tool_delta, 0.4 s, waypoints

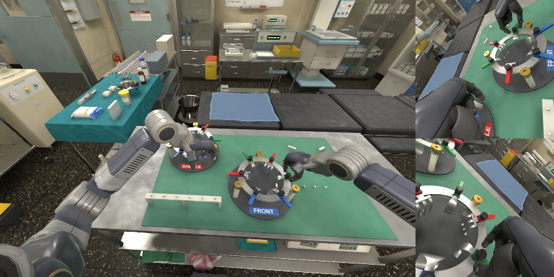R 312 515 348, 0 100 -1, -15 1 99, 16, tips 15 25 124, 15 68 126, 7 44 66, -10 42 58, -22 41 53. L -16 455 363, -1 100 0, -82 0 -58, 47, tips 15 -4 125, 15 -89 126, 6 -44 74, -10 -40 66, -21 -39 60. Base. Camera 633, 0 68 73, 100 0 0

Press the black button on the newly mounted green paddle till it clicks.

R497512477499500500502t500499500i500501500m500500505r500499506l500499506 L500500500500500500501t500501500i500500500m500500500r500500500l500500500 B500500500
